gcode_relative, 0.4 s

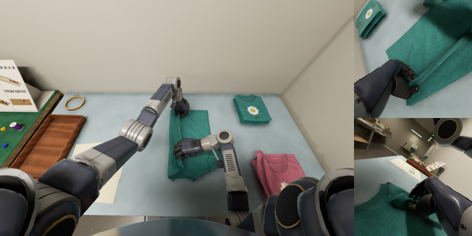R 319 -16 33, -10 45 -88, 1 89 46, 14, tips 15 33 124, 21 62 126, 3 63 126, -14 66 123, -29 66 111. L 579 -8 31, 2 36 -93, 4 93 36, 14, tips 15 -34 124, 21 -62 126, 4 -63 125, -14 -66 123, -30 -66 110. Base. Head 0 55. Camera 106 -1 680, 57 0 -82, 0 -100 0

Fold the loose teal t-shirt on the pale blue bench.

T1 G91 G1 X-0.1 Y-4.5 Z5.3 A-5.7 B-0.3 C0.0 S40.7
T1 M100 (thumb) 0.1 -1.3 -0.2
T1 M100 (index) -0.4 2.7 -1.0
T1 M100 (middle) 0.7 4.1 -1.3
T1 M100 (ring) 1.2 2.2 -0.4
T1 M100 (little) 0.7 2.6 -0.5
T2 G91 G1 X0.0 Y-13.7 Z1.2 A-14.7 B1.6 C-0.2 S41.2
T2 M100 (thumb) 0.1 1.1 0.0
T2 M100 (index) -0.4 -1.9 0.5
T2 M100 (middle) 0.3 -1.2 -0.4
T2 M100 (ring) 1.1 -1.5 -0.4
T2 M100 (little) 0.4 -2.9 -0.7
